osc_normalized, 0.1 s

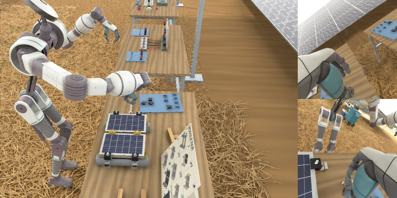R 655 -191 140, 2 2 -100, -73 69 0, 1, tips 24 42 133, 27 73 135, 9 55 79. L 444 524 291, 0 1 -100, -100 0 0, 40, tips 21 -28 153, 33 -89 155, 9 -88 155. Base. Camera 807 -1739 1232, -1 83 -56, 100 3 2

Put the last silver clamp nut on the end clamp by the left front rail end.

[-0.063, -0.056, 0.037, 0.004, -0.010, 0.268, 1.00, 0.000, 0.000, 0.000, 0.000, 0.000, 0.000, 0.000, 0.000, 0.000, 0.000, 0.000, 0.000, 0.000, 0.000, 0.000, 0.33, 0.000, 0.000, 0.000, 0.000, 0.000, 0.000, 0.000, 0.000, 0.000, 0.000, 0.000, 0.000]
